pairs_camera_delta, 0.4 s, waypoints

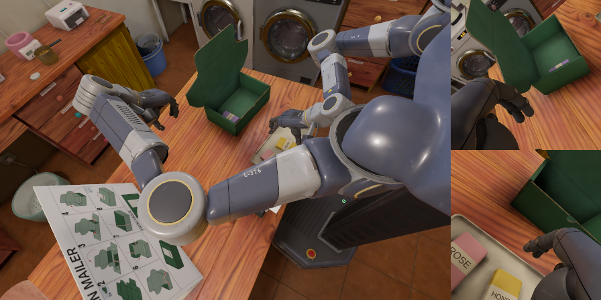R 215 -48 772, 10 48 87, -80 -48 36, 94, tips 15 -8 124, 24 101 126, 6 102 125, -10 41 66, -22 39 60. L -177 -92 656, 9 48 87, -50 78 -38, 41, tips 15 -19 124, 24 -75 125, 6 -75 125, -10 -40 66, -21 -39 60. Base. Camera 1550, -10 -49 -87

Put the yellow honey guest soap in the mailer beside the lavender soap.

R: position x=+10 y=+7 z=+0 rotation rx=-0.5 ry=+0.0 rz=-0.4 grip=-1 thumb thumb_x=+0 thumb_y=+0 thumb_z=+0 index index_x=+0 index_y=+1 index_z=+0 middle middle_x=+0 middle_y=+0 middle_z=+0 ring ring_x=+0 ring_y=+0 ring_z=+0 little little_x=+0 little_y=+0 little_z=+0 | L: position x=+0 y=+0 z=+0 grip=-1 thumb thumb_x=+0 thumb_y=+0 thumb_z=+0 index index_x=+0 index_y=+0 index_z=+0 middle middle_x=+0 middle_y=+1 middle_z=+0 ring ring_x=+0 ring_y=+0 ring_z=+0 little little_x=+0 little_y=+0 little_z=+0
